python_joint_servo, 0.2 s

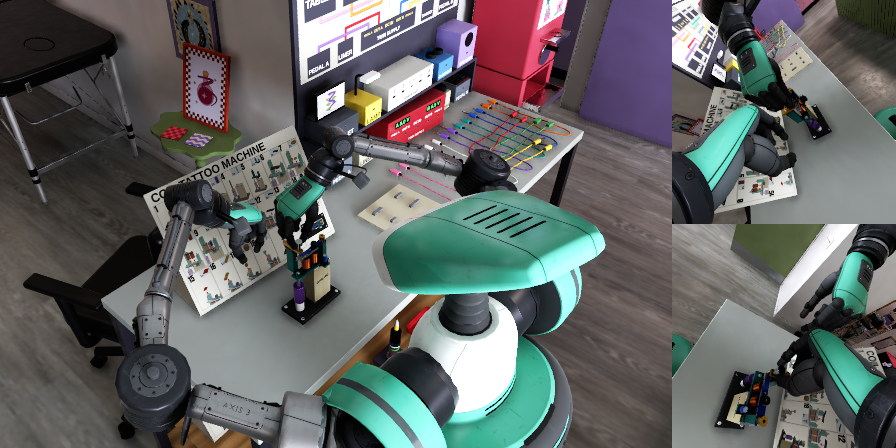R joints 92 48 -68 103 108 -73 -25, 464 -74 1112, 1 4 -100, 19 98 4, 2, tips 11 34 124, 18 59 126, 6 44 72, -10 41 64, -21 41 57. L joints 110 38 -87 89 122 -71 -34, 488 36 1141, 0 0 -100, -9 100 0, 12, tips 15 -28 124, 15 -66 126, 7 -43 74, -10 -41 66, -21 -39 59. Torso joints 274. Base. Camera -223 566 1950, 51 -56 -65, -74 -67 0
right.servo_j([1.597, 0.843, -1.180, 1.793, 1.882, -1.280, -0.429])
right.gripper.move(0.002)
right.move_thumb(0.011, 0.034, 0.124)
right.move_index(0.018, 0.059, 0.126)
right.move_middle(0.006, 0.044, 0.072)
right.move_ring(-0.010, 0.041, 0.064)
right.move_little(-0.021, 0.041, 0.057)
left.servo_j([1.925, 0.661, -1.518, 1.551, 2.126, -1.240, -0.587])
left.gripper.move(0.012)
left.move_thumb(0.015, -0.028, 0.124)
left.move_index(0.015, -0.066, 0.126)
left.move_middle(0.007, -0.043, 0.074)
left.move_ring(-0.010, -0.041, 0.066)
left.move_little(-0.021, -0.039, 0.059)
torso.move(0.274)
base.move(0.000, 0.000, 0.000)

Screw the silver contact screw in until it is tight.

right.gripper.move(0.001)
right.move_thumb(0.018, 0.042, 0.123)
right.move_index(0.017, 0.051, 0.124)
right.move_middle(0.006, 0.044, 0.071)
